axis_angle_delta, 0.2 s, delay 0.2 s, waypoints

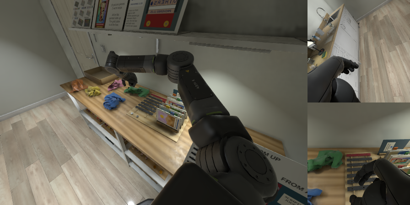R 622 -357 281, 50 2 -87, -22 -97 -15, 28, tips 15 26 124, 23 68 125, 6 68 125, -10 40 66, -22 39 60. L 274 381 344, 0 0 -100, -87 -50 0, 96, tips 15 12 123, 21 -106 124, 4 -106 125, -13 -107 122, -28 -104 102. Base. Head -43 39. Camera 50 -59 618, 57 -54 -62, -68 -73 0

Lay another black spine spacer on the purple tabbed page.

right position: 0.3 0.2 -0.2; rotation: 0.14 0.94 -0.31 0.6; gripper: 2.8; thumb: 0.0 0.0 0.0; index: 0.0 0.0 0.0; middle: 0.0 0.0 0.0; ring: 0.0 0.0 0.0; little: 0.0 0.0 0.0
left position: 0.5 0.0 -0.1; rotation: -0.01 0.35 -0.94 0.5
head: 0.2 0.0
